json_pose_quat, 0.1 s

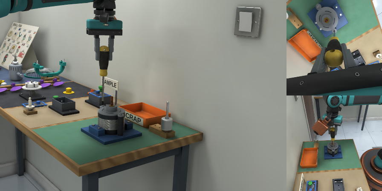R 685 -53 255, 0 0 -100, -77 64 0, 32. Camera -278 -803 442, 83 51 -25, 53 -85 4
{"arm": {"position": [0.685, -0.053, 0.255], "rotation": [0.002, 0.424, -0.905, -0.001], "gripper": 0.032}}

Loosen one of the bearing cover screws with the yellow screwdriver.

{"arm": {"position": [0.685, -0.054, 0.255], "rotation": [-0.001, 0.119, -0.993, 0.001], "gripper": 0.022}}
